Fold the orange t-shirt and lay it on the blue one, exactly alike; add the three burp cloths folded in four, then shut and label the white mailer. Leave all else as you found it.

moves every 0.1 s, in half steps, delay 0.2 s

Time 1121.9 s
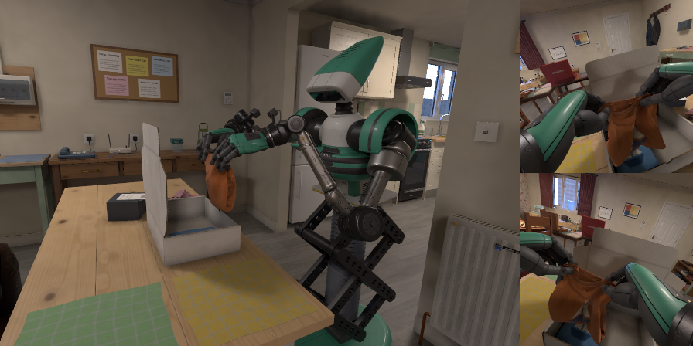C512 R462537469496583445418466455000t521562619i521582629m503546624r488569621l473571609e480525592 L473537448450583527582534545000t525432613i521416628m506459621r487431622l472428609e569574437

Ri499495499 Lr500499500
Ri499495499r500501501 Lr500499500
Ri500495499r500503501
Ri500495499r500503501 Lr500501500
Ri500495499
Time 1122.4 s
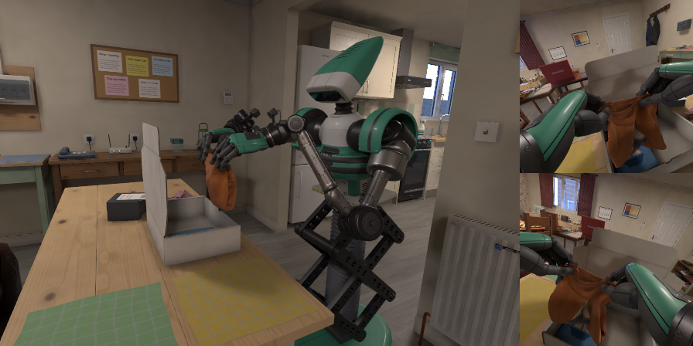C512 R462537470496583445418465455000t521562619i520582629m503546624r488565621l473571609e480525592 L473537448451583527582535545000t525432613i521416628m506459621r487432621l472428609e569574437

Ri500495499r500499500
Ri500495499 Lr500499500
R500500500i500495499 L500500500
R497506501i499495499r500501500 L497506501
R495514501i499495499r500502500 L496514500r500501500
R493520500501502498500i500495499 L491520499501502498500r500502500
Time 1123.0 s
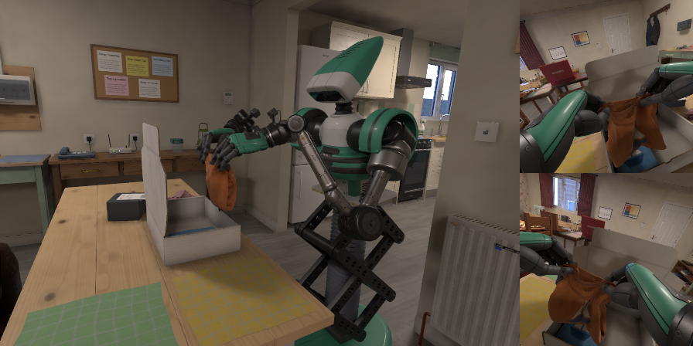C512 R462537470496583445418465455000t521562619i521582629m503546624r488566621l473571609e480525592 L473537448450583527582535545000t525432613i521416628m506459621r487432621l472428609e569574437

R492524502i500495499r500499500 L491522499
R491526499i500495499r500497499 L491524499r500499500
R493526500499502497500i499495499 L491526499r500497501
R493528500i500495499r500501500 L494528499501502498500
R495530501501502498500i500495499 L497530498r501500500
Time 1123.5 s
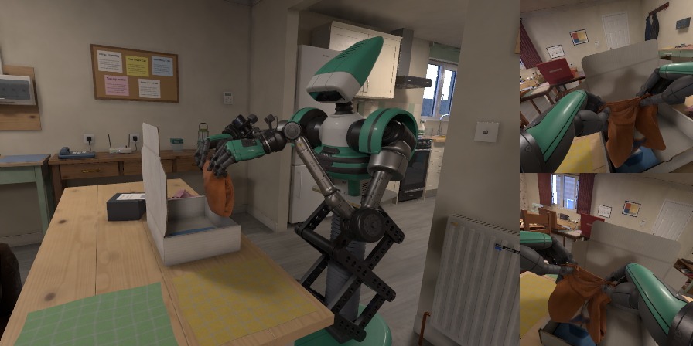C512 R460543470496583445417466455000t521562619i521582629m503546624r488567621l473571609e480527592 L471543448451583527583534545000t525432613i521416628m506459621r488434621l472428609e571576438

R496532500i500495499r500501500 L497534498501500498500r500501499
R498536499502500497500i499495499r500499500 L497536498502500497500
R498538499i499495499r500498500 L498538499r500501500
R498540499502500497500i500495499r500498500 L498538499502500497500r500502500
R498538499i500495499r500501500e502508501 L498538499
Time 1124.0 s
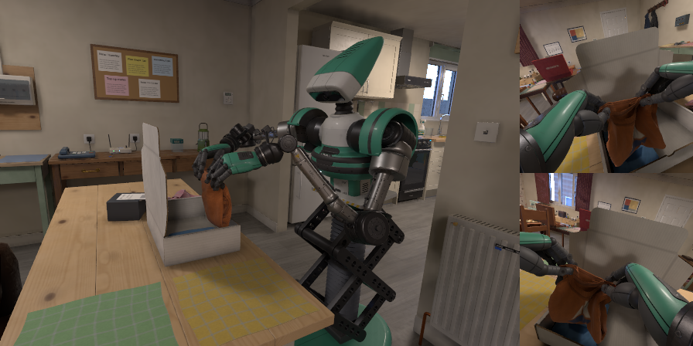C512 R458551470497584445416468456000t521562619i521582629m503546624r488567621l473571609e481531592 L470551448453584529584532544000t525432613i521416628m506459621r488432621l472428609e575578439

R498536499502500497500i500495499r500503500 L498536499502500497500r500499500
R496532500502500497500i499495499 L498532496r500497501
R492528498503502495500i499495499r500499500 L493526496502500497500
R482522491503502495500i500495499r500496499 L483522490503500495500r499500500
R472518485501500494500i500495499 L472518485503500495500r500501499
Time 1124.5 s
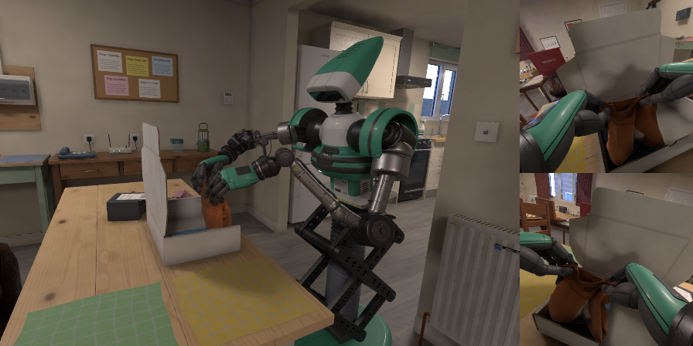C512 R458562469500585447415472455000t521562619i521582629m503546624r487568621l473571609e482534592 L469562448456585530585528544000t525432613i521416628m506459621r488432621l472428609e579581441

R470516484501500494500i500495499r501500500 L468516483503498495500
R472516485503500495500i500495499r500503501 L473516483501498494500
R473516486503500495500i500495499 L476516485500500496500r500501500
R475518487502500497500i499495499r500501500 L478516487502500497500r500502500
R478518489502502497500i499495499r500498500 L479518488503500495500
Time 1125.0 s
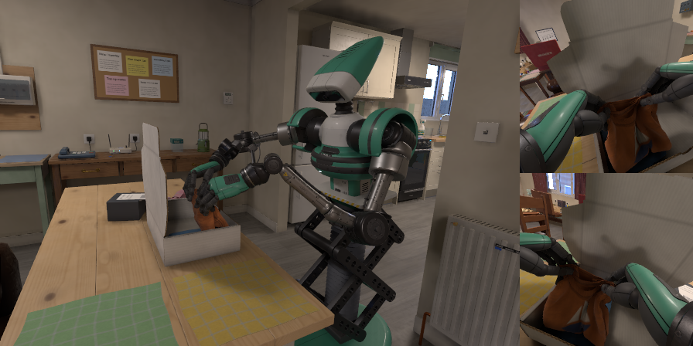C512 R451568466505586449414478455000t521562619i521582629m503546624r488566621l473571609e480535587 L462568444461586532586522545000t525432613i521416628m506459621r488432621l472428609e574579441

R480518490502502497500i499495499e494496482 L478518489503500495500r500499500e489488487
R482516491502500497500i500495499 L480516490r500497501e494486480
R485514491502500497500i500495499r500503500 L486516489501498498500e496488484
R486516492502500497500i500495499 L489516491502498497500r500501500e495492490
R487514494501500498500i500495499 L488514493502500497500r500501500
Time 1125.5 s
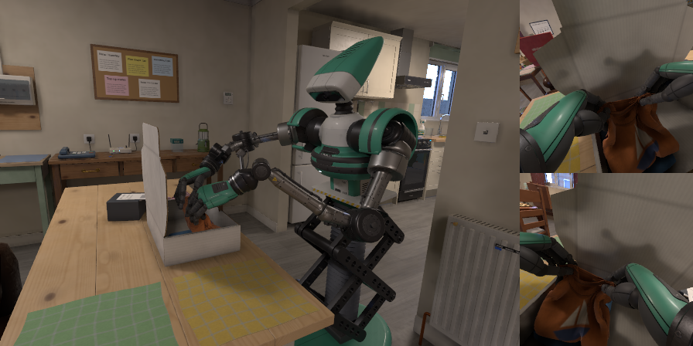C512 R445573463508587451413482454000t521562619i520582629m503546624r488565621l473571609e479535582 L456573441464587534587518545000t525432613i521416628m506459621r488433621l472428609e571575438

R492508498i500495499r500496499 L491508495
Ri500495499r500496499 Lr500498500
Ri499495499
Ri499495499r500501500 Lr500499500
R500500500i499495499r500502501 Lr500503499
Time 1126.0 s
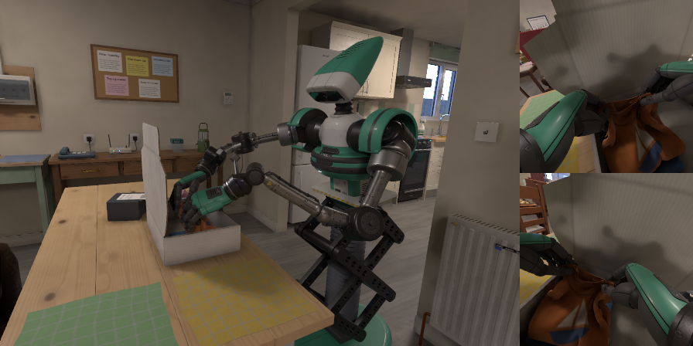C512 R442576462510587452413484454000t521562619i521582629m503546624r488567621l473571609e479536580 L454576440466587535588516546000t525432613i521416628m506459621r488433621l472428609e569574437

Ri500495499r500501501 Lr500504499
Ri500495499r500499500 Lr500502499
Ri500495499r500500499 Lr500499500
Ri500495499r500502500 Lr500498501
Ri500495499r500501500 Lr500499501
Ri500495499r500498500
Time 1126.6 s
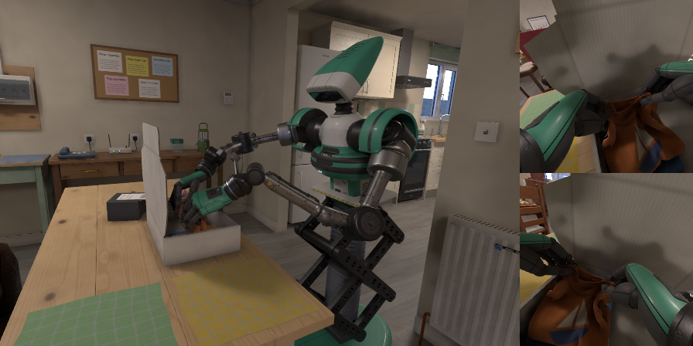C512 R442576462509587452413484454000t521562619i521582629m503546624r488566621l473571609e479536580 L454576440466587535587516546000t525432613i521416628m506459621r488433620l472428609e569574437

Ri499495499
Ri499495499 Lr500499500
Ri499495499r500502501 Lr500498500
Ri500495499r500503501
Ri500495499 Lr500501500
Ri500495499 Lr500504499
Ri500497500r500499500
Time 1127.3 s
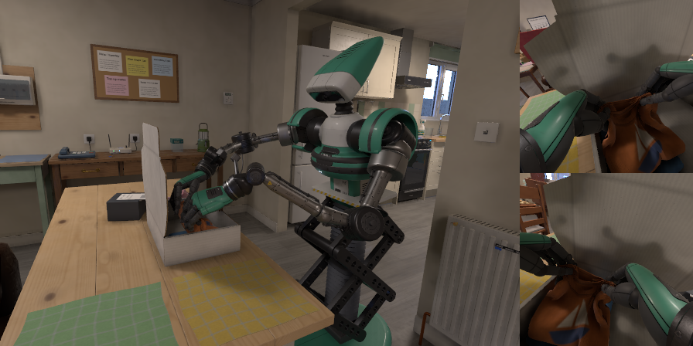C512 R442576462509587452413484454000t521562619i521582629m503546624r488567621l473571609e479536580 L454576440466587535587516546000t525432613i521416628m506459621r488431621l472428609e569574437

R501502498t497509494i500496499m502499498r500502500l500502500 Lt493503501i500504500m499496501r500499500l500498501
R502504497501500498500t495480505i500499498m501517502r500509500l500508500 L501498498t491529510i500503499m498479505r500490501l501494501
R502504497t494454506i500501497m500529502r500512500l500513500 L501496498t491547512i500501497m499462505r500484501l501490500
R499504497t493453506i500503496m500530502r500512500l500510500 L499496497t493553510m499460504
R499502497t494458501i500503497m501523499r500509500l500506500 L499496497t496542503m499473500r500491500l500493500
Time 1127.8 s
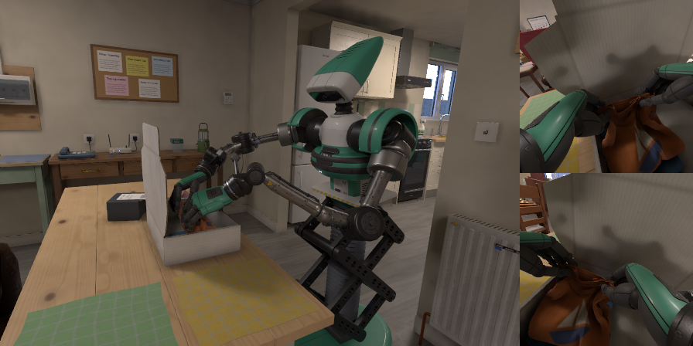C512 R443577461510587452413485454000t522558619i521581629m504552624r488572622l473575610e479536579 L454576439466587535587516546000t521443618i521419628m505450623r488429621l473424610e569574437

R499500497t498479499i500501499m501514499r500505500l500503500 L497496498t499520499m500486498l499495500
R496498495t499492500i500499500m501507500 L495496497t500506499m500492498
R493496496m500502500 L493496496t500499500m500499500
R491494495t500502500 L493496496m500502501
R491492495m500499500 L491494495m500504501
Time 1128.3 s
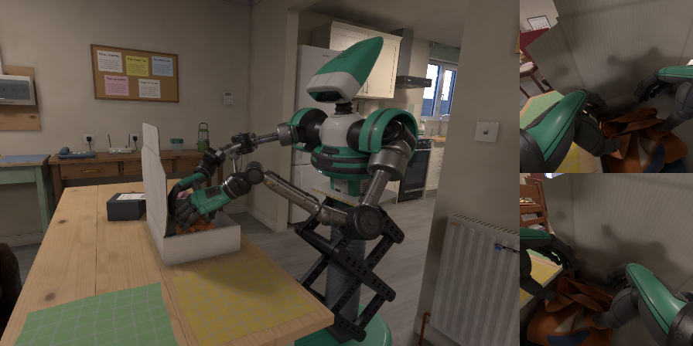C512 R442577460510587452413485454060t515509624i521583625m504584625r488583622l473585609e479536578 L453575439466587535587516546060t515490624i521417625m504413624r488417622l472415609e568573436

R491490495 L491496495
R490490494 L491496495
R491488495 L490494497
R493488496 L490492497
R494486499 L495490497
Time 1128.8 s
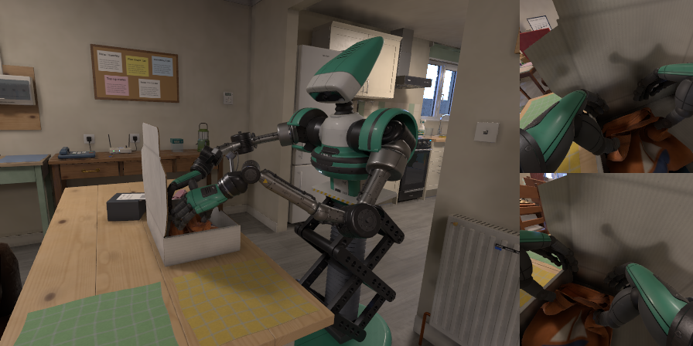C512 R439575459510587452413485454057t515511624i521583626m504583625r488583622l473585609e478536576 L451574437466587535587516546058t515490625i521417625m504417625r488417622l472415609e566572436

R497486498 L497488498
R498488499
R500494500 L500496500
hold
hold
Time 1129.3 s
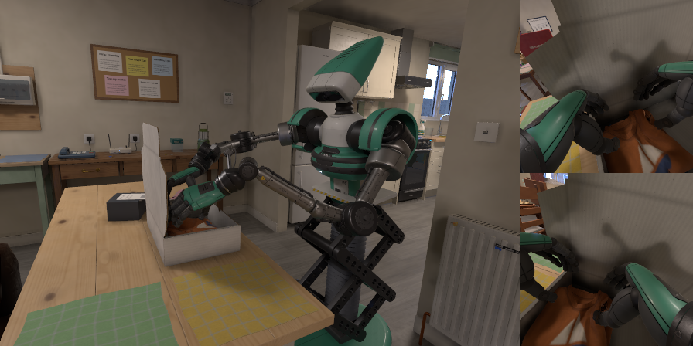C512 R438572458510587452413485454057t515511624i521583626m504583625r488583622l473585609e478534575 L449572437466587535587516546058t515490625i521417625m504417625r488417622l472415609e564570436

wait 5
R504488505503492502500t500501500i500499500m500499500r500499500 L511486497497500498500t500499500i500501500m500501500r500501500l500501500
R509478508507486504500t500507500i500494500m500493500r500493500l500494500 L520472494492498493500t500494500i500507500m500507500r500507500l500506500
R513472510510482506500t500512500i500488500m500488500r500488500l500489500 L527464491491498492500t500488500i500511500m500512500r500511500l500511500
R514474511510478506500t500512500i500488500m500488500r500488500l500490500 L531466488490498494500t500491499i500504500m500502500r500505500l500505500
R511476509512476507500t500510500i500487500m500488500r500488500l500490500 L533470485488498493500t500500499i500501500m500501500l501500500
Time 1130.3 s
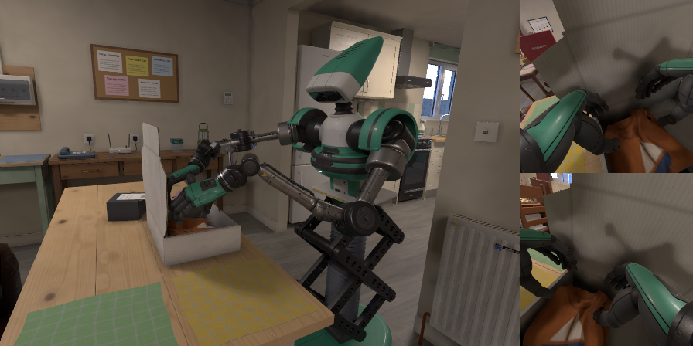C512 R439570459511589455415485449054t515512624i521582626m504581625r488582622l473584610e478533576 L451569436467589533587515546055t515488625i521419625m504418625r488418622l472416609e564570435

R511480509512474507500t500509500l500490500 L535474481489498491500t500499500i500503500m500503500r500503500l500503500
R510484506511472509500t500508500i500494500m500495500r500495500l500491500e498480499 L538478476489500491500t500494499i500506499m500504499l500504500
R511490505510472511500t500503500i500496500m500496500r500496500e498484496 L544482470489502491500t502477495i500513497m500506498
R512490503510470511500t500503500e499488495 L550484465489504491500t500498500i500501500m500502500r500501500
R513494501511468509500t500506498i500495498m500497499 L555488459490504489500t500494499i500504500m500503500
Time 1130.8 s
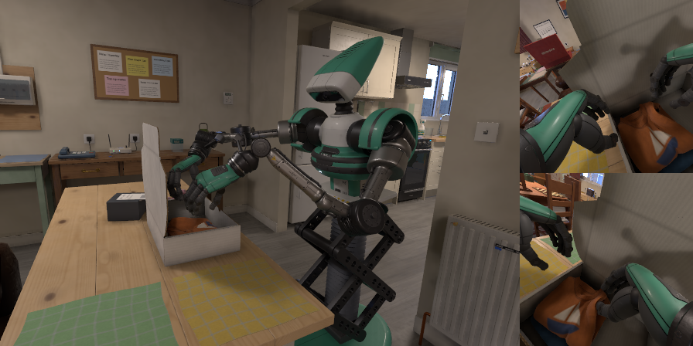C512 R442564462513594468431486429022t515528624i521565626m504565625r488566622l473567610e477527577 L461562431473594523588514546038t515480624i521428625m504427625r488427622l472425609e566567430

R512490500510468511500t500501500i500499500m500499500 L557486455489504491500t499511503i500495502m500500502
R513494501510468511500t500501500 L559488454487504490500m500500501
R512494500510466511500 L557490453487504490500
R510496499512466512500 L556494454488504488500
R507496497511466513500 L548496459490504489500
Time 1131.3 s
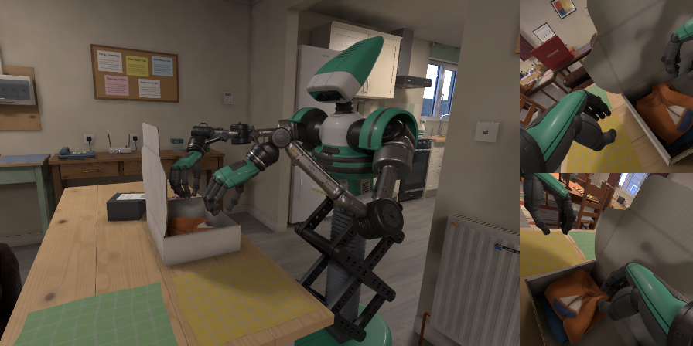C512 R445563463511598481456488411015t515532624i521562625m504562625r488563622l473565610e476525574 L476558419482597513590512542031t515475624i521430625m504429626r488428622l472426609e575565422

R505498496508466514500 L542496465491504492500
R505500496505466515500 L539498467492502493500
R504500498502468515500 L536500471497502493500
R504500498501468517500 L533500473499502495500
R505502496501468517500e499496490 L530500474499502495500
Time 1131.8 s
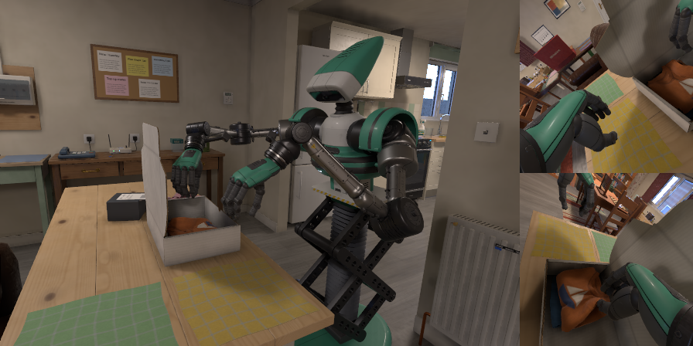C512 R447562462503600492488492401015t515532624i521562626m504562625r488563622l473565610e476525569 L489557407490599504592508538034t515478625i521429626m504429626r488428622l472426609e584562416

R504504498501470514500 L526502476497502493500
R504504498501472514500 L524504480497502493500
R504502498501474514500 L523504481499502495500
R504502498501474514500 L520504482499502495500
R504504498502476513500 L515504486498502496500
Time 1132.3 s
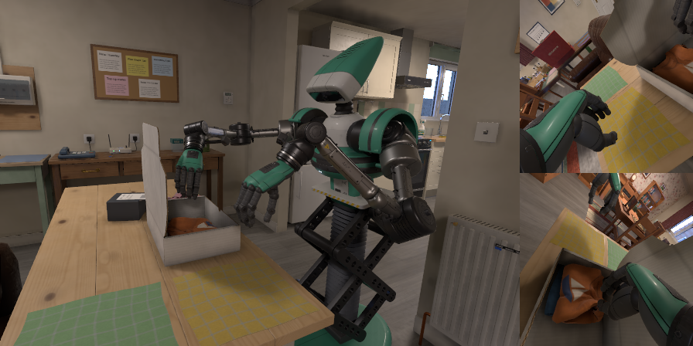C512 R448563462490599492518494402015t515532624i521562626m504562625r488563622l473565610e476525566 L497558400495600502593504536034t515478625i521429626m504429626r488428622l472426609e589561413

R504506498500478512500 L514504488498502496500
R504506498501480510500 L512504488
R504504498501482510500 L510504492499502497500
L505504496
hold
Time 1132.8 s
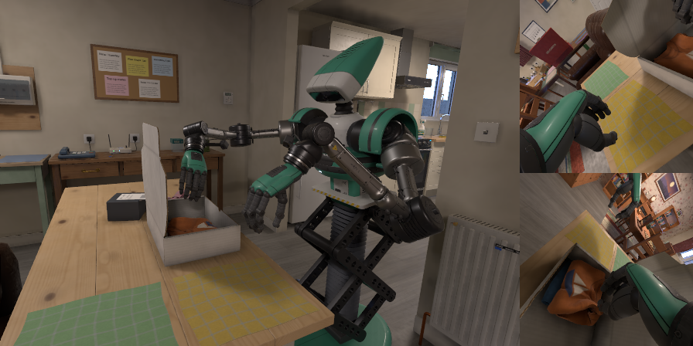C512 R448564461480598490539498408015t515532624i521562626m504562625r488563622l473565610e476526564 L501559396499600500594501534034t515478625i521429626m504429626r488428622l472426609e592560412

R499500502500500500500
hold
hold
hold
R497506489
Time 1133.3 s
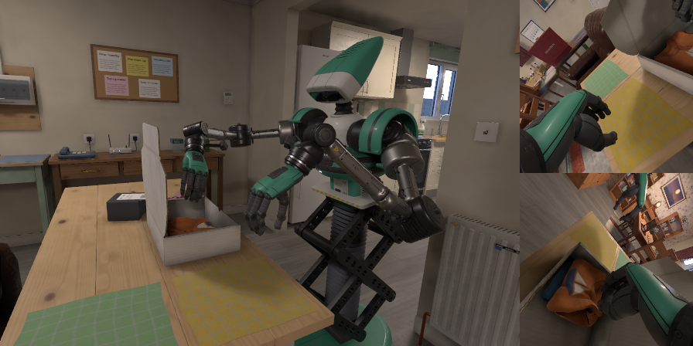C512 R448565460478597489543499410015t515532624i521562626m504562625r488563622l473565610e476526563 L502560395500600500594500534034t515478625i521429626m504429626r488428622l472426609e593560412

R496514476500498500500
R495522469
R494526468498498499500
R493530470498496499500
R492532474
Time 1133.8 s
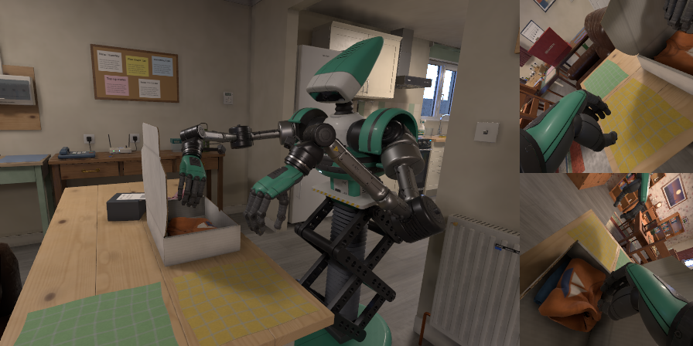C512 R447568455479597489544499410015t515532624i521562626m504562625r488563622l473565610e477528558 L502560395500600500594500534034t515478625i521429626m504429626r488428622l472426609e593560412

R494536480499498502500
R495538485499498502500
R497538489e508510484
R498536492e506508487
R497534493
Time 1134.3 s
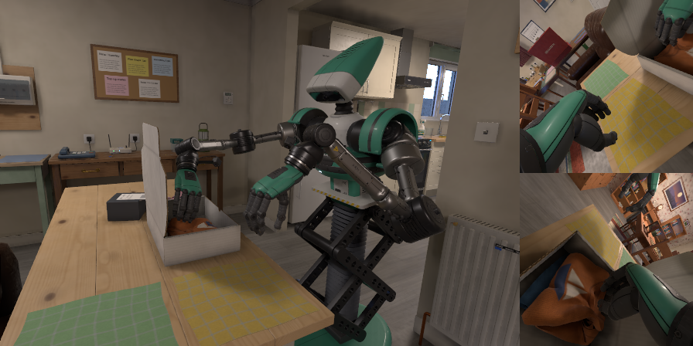C512 R445578449479597488547499412015t515532624i521562626m504562625r488563622l473565610e479532550 L502560395500600500594500534034t515478625i521429626m504429626r488428622l472426609e593560412

R498532499
R497516501
R500504500
hold
hold
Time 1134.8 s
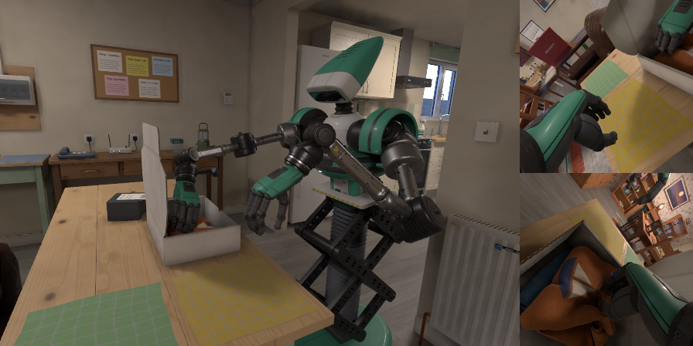C512 R444586448479597487547499412015t515532624i521562626m504562625r488563622l473565610e481534547 L502560395500600500594500534034t515478625i521429626m504429626r488428622l472426609e593560412

hold
R499500502t500497500i500503500m500503500r500502500l500502500
R498500503t500491500i500508500m500508500r500508500l500508500
R497500505t500486500i500514500m500514500r500513500l500513500
R497498505t500483500i500517500m500515500r500512500l500515500
R497498505t500482500i500518500m500516500r500516500l500518499
R497500505t500481500i500518500m500518500r500519500l500517497
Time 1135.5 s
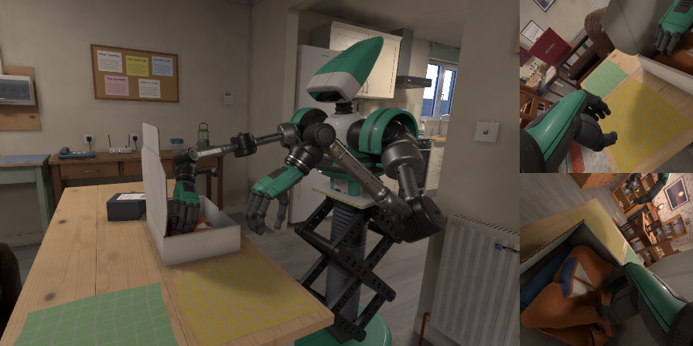C512 R444586449479597487547499412035t515522624i521572626m504572626r488572622l473575610e481534547 L502560395500600500594500534034t515478625i521429626m504429626r488428622l472426609e593560412

R497500505t500481500i500518500m500519500r500521500l500516495
R497500505t500484500i500518499m500519500r500520499l499514494
R497500505t500484498i500513498m500515499r500512499l499511495
R497500505t500490498i500507498r500508500
R497500505t500495499r500504500
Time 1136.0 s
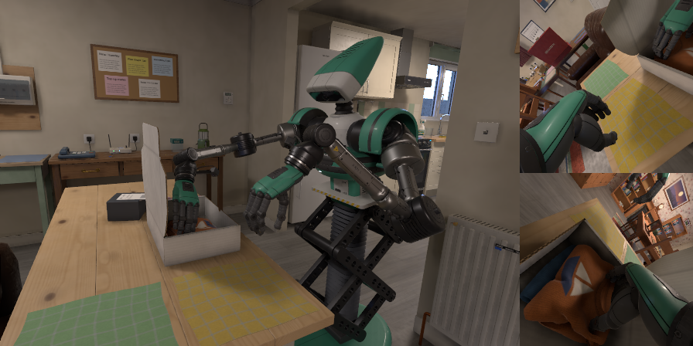C512 R443586450479597487547499412091t515495625i521601626m504600626r487601622l472600604e480535548 L502560395500600500594500534034t515478625i521429626m504429626r488428622l472426609e593560412

R497500505r500503500
R497500505
R498500503
R498500503
R497500505
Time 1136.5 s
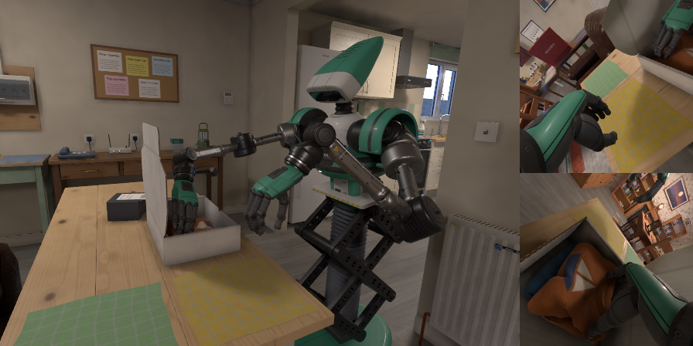C512 R442586452479597487547499412096t515488623i521601626m504606625r487607622l472604602e480535549 L502560395500600500594500534034t515478625i521429626m504429626r488428622l472426609e593560412

R497500505
R497500505
R497500505
R497500505
hold
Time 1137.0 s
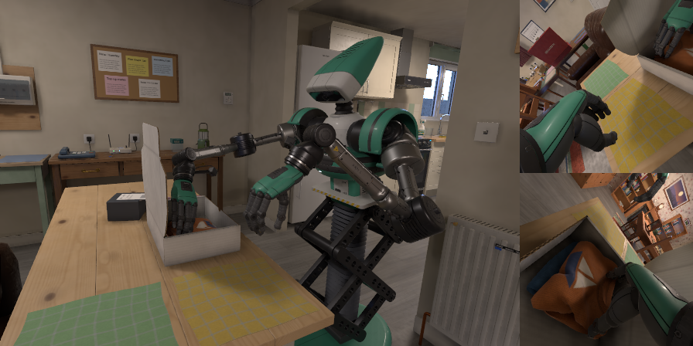C512 R441586453479597487547499412096t515488623i521601626m504606625r487607622l472604602e480535550 L502560395500600500594500534034t515478625i521429626m504429626r488428622l472426609e593560412

hold
R500500500
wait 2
R500488500
R502478501
R502470501
R502468501
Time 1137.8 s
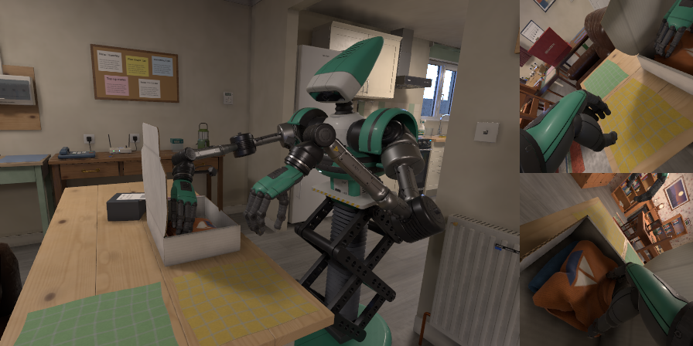C512 R441586453479597488547499412096t515488623i521601626m504606625r487607622l472604602e480535550 L502560395500600500594500534034t515478625i521429626m504429626r488428622l472426609e593560412

R502470501498500499500
R503476502
R502486501
hold
hold
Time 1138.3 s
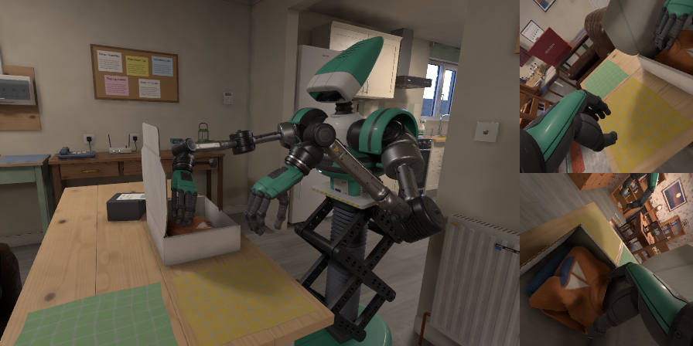C512 R441579453479597487547498412096t515488623i521601626m504606625r487607622l472604602e479532552 L502560395500600500594500534034t515478625i521429626m504429626r488428622l472426609e593560412

R508496502t500502501i500501500m500496501r500497500l500498501
R516492505t500508502i500495500m500490501r500491500l500494503
R521492508t500511501i500491499m500487500r500488500l501492504e494492522
R525492508t500513501i500490500m500489500r500488500
R526492511i500491499m500489500r500488500l500496502
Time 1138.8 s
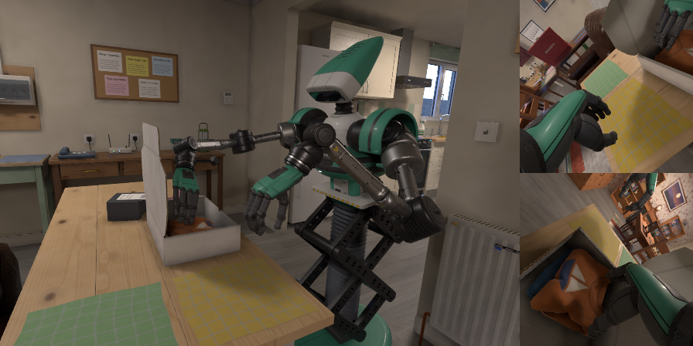C512 R443577454479597487547498411096t515490624i521600626m504602626r487603622l472602603e479532553 L502560395500600500594500534034t515478625i521429626m504429626r488428622l472426609e593560412

R529496510i500489500m500488500r500488500l500493503
R529500510503500499500t500502499i500489500m500488500r500488500l500489503
R529502510t500501498i500488500m500488500r500488500l500484502
R527502509t500507499i500488500m500488500r500488500l500487501
R524504510t500509500i500488500m500488500r500488500l500489500
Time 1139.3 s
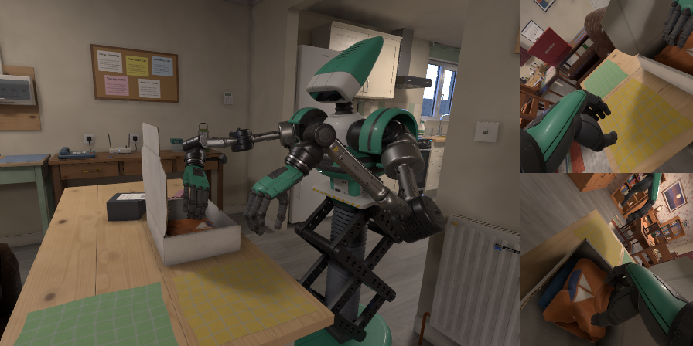C512 R450576456479597487546498411064t515504625i521583625m504583625r487584622l472591609e477531560 L502560395500600500594500534034t515478625i521429626m504429626r488428622l472426609e593560412

R521506508t500511500i500488500m500488500r500488500l500489500
R517506506t500511500i500495500m500495500r500493500l500489500
R511504505t500511500i500494500m500494500r500495500l500490500
Rt500512500r500496500l500495500
Rt500512500r500497500
